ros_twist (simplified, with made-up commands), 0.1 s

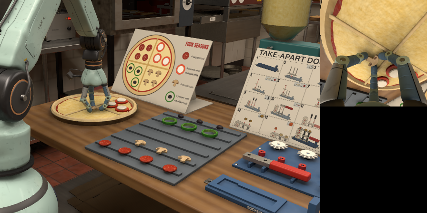R 442 241 31, 1 1 -100, 100 9 1, 30, tips 0 -24 146, 19 11 146, -20 13 146. Base. Camera -391 -812 500, 71 62 -33, 67 -74 3

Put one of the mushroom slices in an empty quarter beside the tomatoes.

twist: {linear: {x: 0.000, y: 0.000, z: 0.000}, angular: {x: 0.00, y: 0.00, z: 0.00}}
gripper: {position: 0.042}
thumb: {thumb_x: 0.000, thumb_y: -0.017, thumb_z: -0.001}
index: {index_x: 0.014, index_y: 0.012, index_z: 0.000}
middle: {middle_x: 0.000, middle_y: 0.000, middle_z: 0.000}
cmd_vel: {linear: {x: 0.000, y: 0.000}, angular: {z: 0.00}}
